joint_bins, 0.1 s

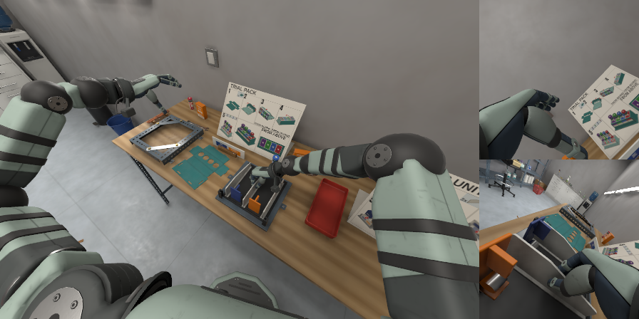R joints 116 -2 18 88 -22 -14 -45, 498 38 51, -17 11 -98, 43 90 3, 0, tips 13 33 104, 18 44 106, 5 45 105, -8 36 47. L joints 100 80 110 96 45 -14 -84, 563 355 372, 51 -33 -79, -74 31 -60, 81, tips 13 10 103, 18 -89 104, 3 -90 105, -11 -90 102. Torso joints 765. Base. Camera 129 20 636, 64 15 -75, 23 -97 0

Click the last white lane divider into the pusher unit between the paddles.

127 128 128 127 128 128 128 0 128 128 128 128 128 128 128 128 128 128 128 128 128 128 128 128 128 128 128 255 128 128 128 128 128 128 128 128 128 128 128 128 128 128 128 128
